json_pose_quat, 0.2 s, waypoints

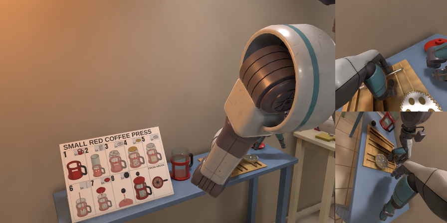R 685 -272 62, 29 -17 -94, 39 92 -5, 119, tips 21 -14 152, 34 129 154, 9 130 154. L 745 -82 7, 3 -15 -99, -98 -21 1, 12, tips 24 -36 133, 26 -81 135, 8 -54 93. Base. Camera -525 583 699, 93 -23 -29, -25 -97 -3
{"right": {"position": [0.685, -0.272, 0.062], "rotation": [0.163, 0.190, 0.966, -0.057], "gripper": 0.119, "thumb": [0.021, -0.014, 0.152], "index": [0.034, 0.129, 0.154], "middle": [0.009, 0.130, 0.154]}, "left": {"position": [0.745, -0.082, 0.007], "rotation": [0.048, 0.775, -0.627, 0.056], "gripper": 0.012, "thumb": [0.024, -0.036, 0.133], "index": [0.026, -0.081, 0.135], "middle": [0.008, -0.054, 0.093]}, "base": [0.000, 0.000, 0.000]}

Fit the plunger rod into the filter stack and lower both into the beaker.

{"right": {"thumb": [0.022, -0.014, 0.152], "index": [0.034, 0.130, 0.153], "middle": [0.009, 0.129, 0.154]}, "left": {"position": [0.744, -0.081, 0.014], "rotation": [0.050, 0.772, -0.630, 0.061], "thumb": [0.024, -0.037, 0.133], "index": [0.026, -0.079, 0.135]}}
